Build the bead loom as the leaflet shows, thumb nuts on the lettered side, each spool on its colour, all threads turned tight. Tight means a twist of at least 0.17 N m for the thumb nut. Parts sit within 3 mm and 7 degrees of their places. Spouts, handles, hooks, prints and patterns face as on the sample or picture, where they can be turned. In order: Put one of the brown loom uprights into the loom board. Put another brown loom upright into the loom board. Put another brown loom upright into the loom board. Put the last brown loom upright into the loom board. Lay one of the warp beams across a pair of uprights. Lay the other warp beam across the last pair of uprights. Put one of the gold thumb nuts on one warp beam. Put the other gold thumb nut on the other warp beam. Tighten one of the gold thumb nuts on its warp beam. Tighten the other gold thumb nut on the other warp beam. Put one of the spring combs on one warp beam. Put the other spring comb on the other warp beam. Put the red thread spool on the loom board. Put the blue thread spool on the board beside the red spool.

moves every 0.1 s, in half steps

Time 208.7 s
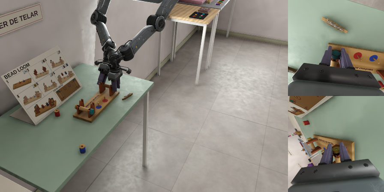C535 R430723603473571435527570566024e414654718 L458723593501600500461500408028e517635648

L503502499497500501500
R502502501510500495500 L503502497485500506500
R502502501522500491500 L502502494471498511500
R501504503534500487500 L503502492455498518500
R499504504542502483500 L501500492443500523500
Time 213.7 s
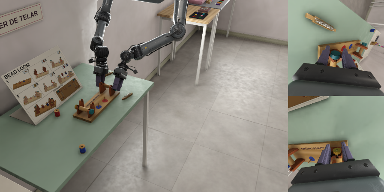C535 R430724604489596475537528589035e426647700 L457723591477578442470437428041e552650651

R501498498453498520500 L501502504562500473500
R501498496455498518500 L504504506562500475500
R501498496458500517500 L504502506559500476500
R501498496461500516500e468502531 L502500507552500478500
R499498497468500512500 L497498509545502482500e397416468
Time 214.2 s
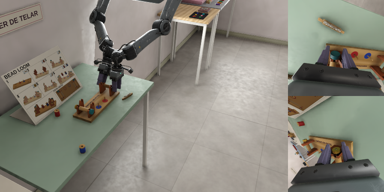C535 R431723603476578442529563572035e413652715 L458724592495599487462486408041e526642650

R498498499478500507465 L499500510530502487460
R498498499490500505500
hold
R500500500500500500500
hold
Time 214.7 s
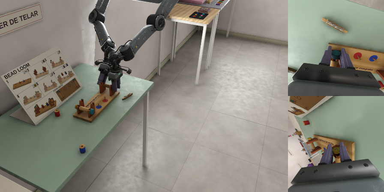C535 R430723603473571435527571566024e411652716 L458724593500600500461500408029e517633647

hold
R500502500505500498500 L501500496492500504500
R500502500515500493500 L500500494480500510500
R501502503527500488500 L503500492463498515500
R501502503537500485500 L501500492451498519500
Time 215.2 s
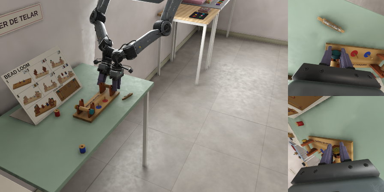C535 R431723603478582446531558576024e413652715 L458723592492597479463478410029e528644651

R499504504544502483500 L500500494443500523500
R497502503545502482500 L499498496441502524500
R497502503545502482500 L499498497441502524500
R497502503544502483500 L499500497441502524500
R499502502541500485500 L501498498443504523500
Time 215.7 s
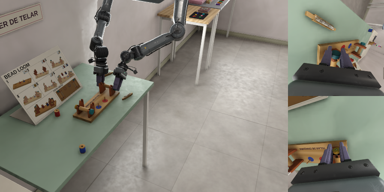C535 R431724604493599485537516591024e426646698 L457723592472568432475427437029e551649650

R501502503534500487500 L503498499454504518500
R503500503525502490512 L503498499466502512512
L503498499482502504500
R501500503503500499500
hold
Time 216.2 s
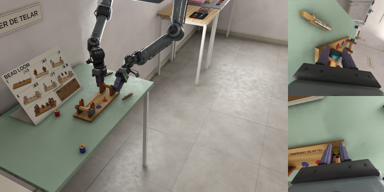C535 R431724604500600500538500593024e431631684 L457723592467550420481413454041e549649651

hold
hold
hold
hold
R497500497488502504500 L500502500515500494500
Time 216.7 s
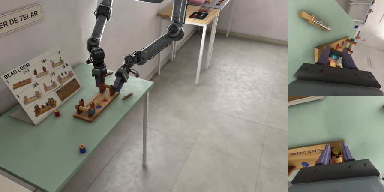C535 R431724604499600499538501592036e431631684 L457723592467552421480414452041e549649650

R497500497478502509500 L499504502530500487500
R498502499468500514500 L501504503545498482500
R499500496460498518500 L501504503555500477500
R501500498455500518500 L502500501560500474500
R501498498454500518500 L503502503562500475500
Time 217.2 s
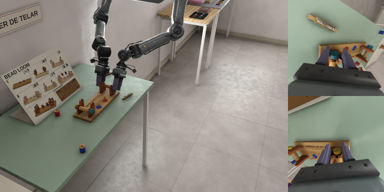C535 R430724603484592465535539585036e421649705 L457723591482587454467450420041e548650651

R501500498455498518500 L504504506560500474500
R501500496456498517500 L504502508557500475500
R501498498463500515500 L499500508551500480500e386434480
R500498500470500513464 L499500510542502483460e399420473
R501498498480500508500 L499500510527502488500e435438480
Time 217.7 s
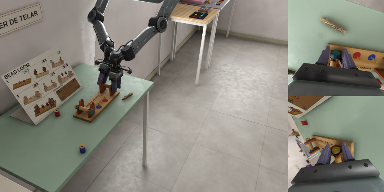C535 R431723603474574437528568568036e410650714 L458724593498600496461495408041e520636648

Le474472491
hold
hold
hold
hold
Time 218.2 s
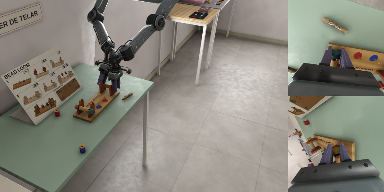C535 R431723603473571435527571566024e410650714 L458723593500600500461500408028e517633647

R499502502508500496500 L501502496488498504500
R499502502518500491500 L502502494473498510500
R501502503530500487500 L503500491461498516500
R499502502539500484500 L503500491449498520500e614564520
R499502504544500483500 L501500492441500524500
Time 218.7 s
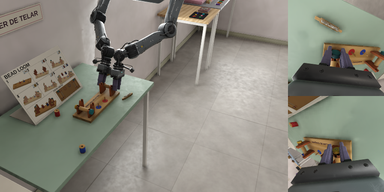C535 R431723603482587455533549581024e414651711 L458723592487593466465464414029e535648653

R496504505544502483500 L499500496441502524500
R496504505545502482500 L500500500441502524500
R494502504545500482500 L500500500441502524500
R498502506541500485500 L502500501448504522500
R499502504534502488500 L502500501458504517500
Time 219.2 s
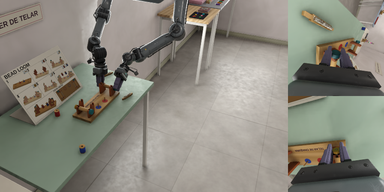C535 R431724604497600493538507592024e428638691 L457723591469559426478419445029e551648649

R501502504522500493512 L504498499471502509512
R501500504510500497500 L504500501484500503500
hold
L502502501
R498500499495500502500 L500502500508502496500
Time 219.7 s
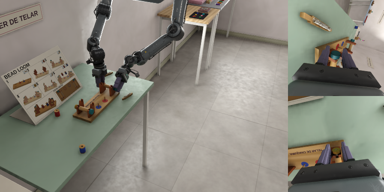C535 R431724604500600500538500593035e431629683 L458723591467550420481413454041e549649650

R497500497485500507500 L497502501522502491500
R495500496473500512500 L501504503538500483500
R499500497463500515500 L501504504550498479500
R500502500456500517500 L501502503557500475500
R501500498454500518500 L501502503560500474500
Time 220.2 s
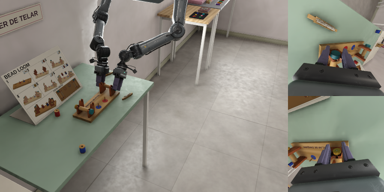C535 R430724604486594469536534587036e421646701 L458723591479583449468445423041e550649650

R501498496455500518500 L503502503560500474500
R501496496455498518500 L502502505560500474500
R501498496459498515500 L501502509557500477500e379446488
R501500498466500513500 L498500512547502480500e393430480
R500498500475500510487 L498502512535502485487e417426477
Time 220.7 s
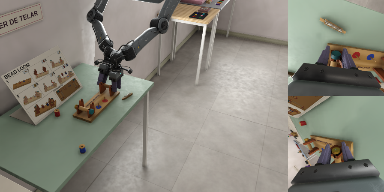C535 R431724603474574438528568568036e409649713 L458724593498600495461495408041e522639649

R498496499487500506500 L501498504517500493500e457454485
hold
L502500501
R500502500500500500497
hold
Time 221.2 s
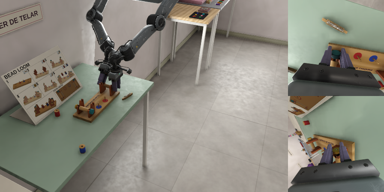C535 R431723603473571435527571566024e408649713 L458723593500600500462500408029e517633647

R500502500503500499500 L499500497496500501500
R500502500513500494496 L500502494483500507500
R502504501525500490509 L501500492468500514500
R502504501534500487500 L503500492454500518500
R499504502542500483500 L500500494445500523500
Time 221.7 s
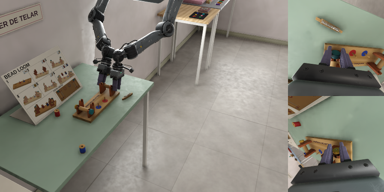C535 R431723603480585451532553579024e411649711 L458723592490595472463470412029e532646652

R499502504545502482500 L499500497440500526500
R499502504545502482500 L498498499440500526500
R499500502545500482500 L497500501440502526500
R501500503542500483500 L498500499443502525500
R503500503535500485500e544426416 L501498498452502522500
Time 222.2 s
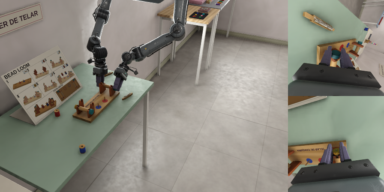C535 R431724604496599490538511592024e426639692 L457723592470563428476422442029e552648650

R503498503527500488512 L503498499462502517511
R503500503517498495500 L503498499478500509500
R501500503 L500498500490500503500
hold
R496502499497502501500 L501500498503500499500
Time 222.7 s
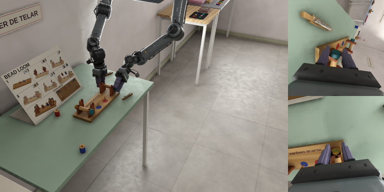C535 R432724605500600500538500593036e431628682 L457723592467551420481414453040e549649651

R493500495488502504500 L501502498515500493500
R493498495478500509500 L500502500528500486500
R496502501468500514500e453574575 L499504502543500481500
R501502498461500516500 L501504503554500479500
R501502498458500517500 L502500501559498476500
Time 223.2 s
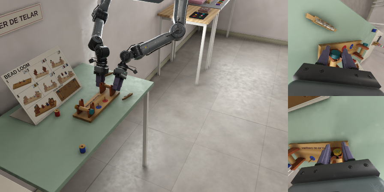C535 R430724603489597477537525589036e421643697 L457723592475576440471435430040e551649650

R503498499454500518500 L503502503562500473500
R501496498454498518500 L504504506560500474500
R501498498458498517500 L504502508557500475500
R501498496463500515500 L501502511552502478500e385434479
R499498496468500512486 L497500509542502483487e399420473
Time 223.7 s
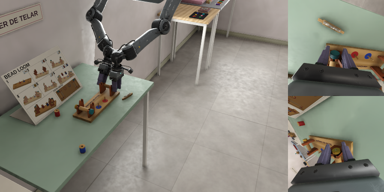C535 R431723603475575439529566570036e408647711 L458724592497600492462492408040e525641649

R498498499480500508500 L498500512527500490500e435438480
R498498499492500504500 L499498504510500495500e473472493
hold
hold
hold
hold
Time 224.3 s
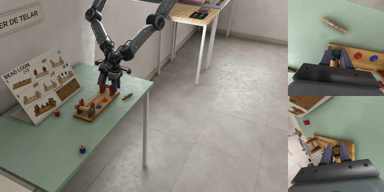C535 R431723603473571435527571566024e406647712 L458723593500600500461501408029e517632647

R499502502508500496500 L501502496488498504500
R499502502520500492500 L502502494475498510500
R499502502529500489500 L505502493461500516500e593574524
R499502502537500485500 L503500492450500521500
R499502502542502483500 L499500496445500523500
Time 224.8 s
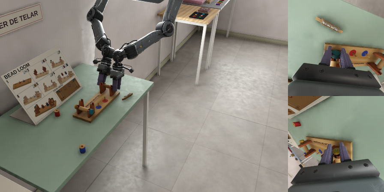C535 R431723603480585451532553578024e411648709 L458723592489596473463471412029e535647652

R497502503545502482500 L499500497441500524500
R499502502545500482500 L498500499440502526500
R499500502544500483500 L497500501442502526500
R501500503539500484500e554428411 L499498502447502524500
R502498501532500486500e550422418 L500498500455502518500
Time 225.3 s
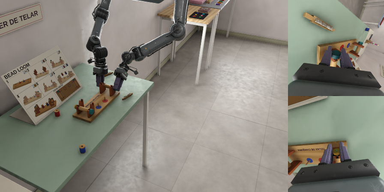C535 R430724604495599489538512592024e426636689 L457723592471564429476423441029e552648648

R505500504525500490512 L500498500466502513512
R505500504512500496500 L500498500483500507500
L499498502495500502500
R500500500500500500500
hold
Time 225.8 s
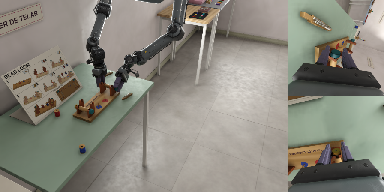C535 R432724605500600501538499593036e431626681 L457723592467550420481414454041e549648649

L499500497
hold
L500500500
hold
hold
R495500496490500505500 L500502500515500494500
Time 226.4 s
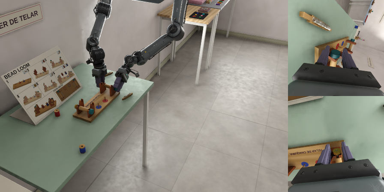C535 R431724604500600500538500592036e431626681 L457723592467550420481414454041e549648649

R496500494477500511500 L502504501530500487500
R498502499468500514500 L501504503543500481500
R502502501461500516500 L501504504552500478500
R503500499458500517500 L502500501557500475500
R504498495455498518500 L506502502560500474500
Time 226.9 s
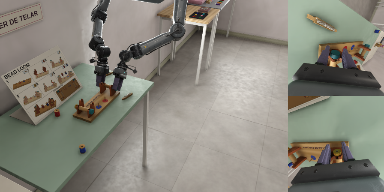C535 R430724604486594470536533587036e418645701 L458723592479583448468444424041e549649650

R504498495454498518500 L505502504562500475500
R501498498456498517500 L504502508560500474500e379458496
R501496498463500515500 L499500508552500478500
R499496496468500512487 L497502509542500483486e397418473
R501498496478500507500 L499500508527502488500e433436479
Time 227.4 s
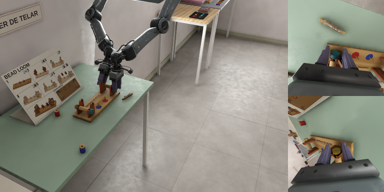C535 R431723603474574438528567568036e407646710 L459724592498600495462494408041e521636647

R498498499
R498500499497500501500 L504500501
hold
hold
hold
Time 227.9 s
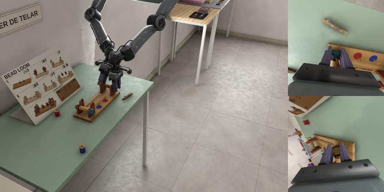C535 R431723603473571435527571565024e406646710 L458724593500600500461500408029e518633646

R500500500507500498500 L499500496492498504500
R502500501517500493500 L500500494478498509500
R502502501529500489500 L503500492461500514500
R499502502537500485497 L500500494451500519500
R497502501542500483508 L499500496445500523500
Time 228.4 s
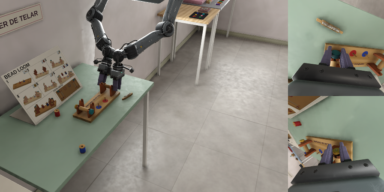C535 R431723603479584450532554578024e410647708 L458723592490596474463472411029e535647652

R497502503545502482500 L497500497442502526500
R499502504545502482500 L497500497440502526500
R499500502542500483500 L499498497443502525500
R499500502539500484500 L499498497448502522500
R502498501532500486500e554420417 L501498496455500518500
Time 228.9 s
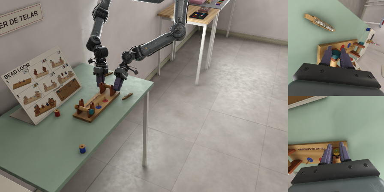C535 R431724604495599488538513592024e425636689 L458723592471566430475425439029e552648649

R503498503525500490512e548426436 L501498496465500515512
R505500504515500494500e529456466 L501498498478500507500
L501498498491500501500
hold
R497500497e497512508 L501500498503500499500
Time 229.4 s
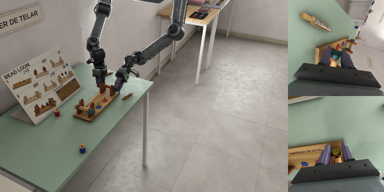C535 R432724604500600500538500593036e432626680 L458723592467550420480414454041e549648650

R495500496490502505500e479546535 L501500498515500494500
R495500496477502511500 L500502500530500487500
R498502499468500514500e448580582 L500502500545500482500
R502502501461498516500 L501504503552500478500
R500500500455498518500 L502500501557500475500
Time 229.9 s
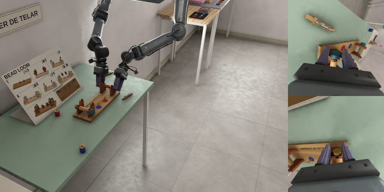C535 R431724603489597477537525589036e421643697 L458723591475576440471435430041e552649649

R503498497454500518500 L503502503562500473500
R501498496456500517500 L503502503562500475500
R501496496458500517500 L502502507557500475500
R501498498462498517500 L501502511550500477500e382432480
R499498497468498512486 L499500510542500483486e398418475
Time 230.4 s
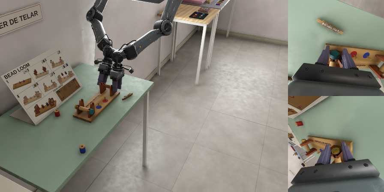C535 R432724603476580444530561574036e408647711 L459723591494598484462483409041e525640649

R499498497480500508500 L499500510527500490500e435436480
L499498504510502495500e474472491
R500500500498500499500
hold
hold
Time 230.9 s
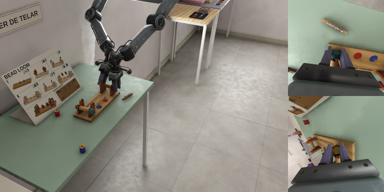C535 R431723603473571435527571566024e406647711 L458724593501600500461500408030e517632646

hold
R500502500508500496500 L501500496490498505500
R500502500519500494500 L500500494475498510500
R499502502529500489500 L503502492461500516500
R499502502537502485500 L501500492449500520500
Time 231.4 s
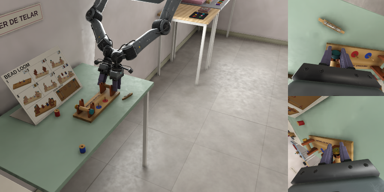C535 R431723603477580444530560574024e409647710 L458723592493598483462482409029e529644650

R497502503542502483500 L499500496443500523500
R497502503545500482500 L499498497441500524500
R499500502545500482500 L498498499440502526500
R499500502545500482500 L498500499442502526500
R502498501541500485500e561428411 L501498498445502523500
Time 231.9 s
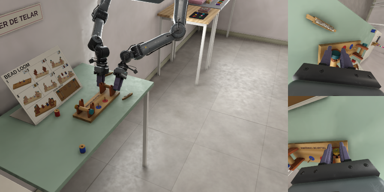C535 R431724603491597478537524590024e423640694 L458723592476576439471434430030e552648649

R502498501532500488500e552424423 L501498498455502518500
R505500504522500491512e537436443 L501498498468502514512
R503500503512500496500 L501498498483500507500
R504500501e508494494
R503500499500500500500e501506504
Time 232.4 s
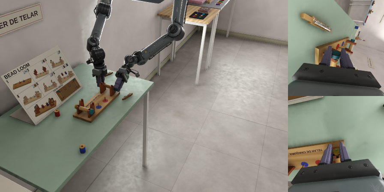C535 R432724604500600501538499593028e432627681 L458723592467551420480414453029e549648649

R497500497495500502500e492524518 L500500500505500498500
R493498495485500507500e478556545 L500502500520500492500
R495500496473502512500e465576570 L500504500534500487500
R499502497463500515500 L499504502547500480500
R501500498461500516500 L501502503555500477500
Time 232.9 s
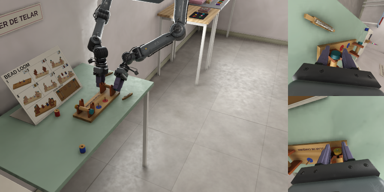C535 R431724603492598482537520591036e425642695 L458723592473571435473430434041e552648649

R501500498456500517500 L502500501559500476500
R499498496454498518500 L504502501560500474500
R501498498455498518500 L502502505560500474500
R501496496458500517500 L501502509557500475500e377448489
R499498496464500513500 L499500510549502481500e389430478
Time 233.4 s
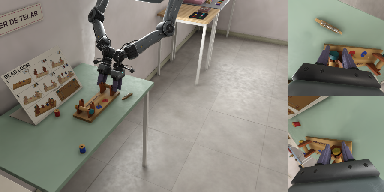C535 R431723603477580445530560574036e410649712 L459724591493598482463481409041e529643650

R498498499473500512487 L498500512539502486486e409420475
R498498499485500507500 L500498506520500490500
L501500504506500496500
hold
hold
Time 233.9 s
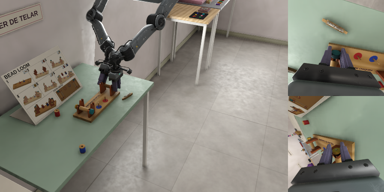C535 R431723603473571435527570566025e408648713 L458724593500600500462500408029e517632646

hold
L501500498497500501500
R500502500510500495500 L500500494485500506500
R500502500522500491500 L501500492471500511500
R501502503532500488500 L503500492458498517500
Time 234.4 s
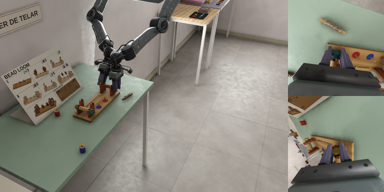C535 R431723603476577441529564571024e409649712 L458724592496599489462488408029e525640649

R499502502539500484497 L500500494448500522500
R497502501542502483508 L499500496443502525500
R497500503545502482500 L497498497440502526500
R499500504546500482500 L498500499440500526500
R501500503545498482500e556444412 L498500499440500526500
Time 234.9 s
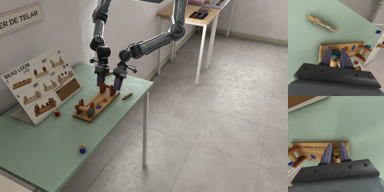C535 R431724604490597477537525589024e422644698 L458723591476577441471436429030e551649650

R502498501538500483500 L501498498448502522500
R504498501530500487512e540416421 L501498498458502517500
R504498501520500492500 L501498498473502512500
R503500503
hold
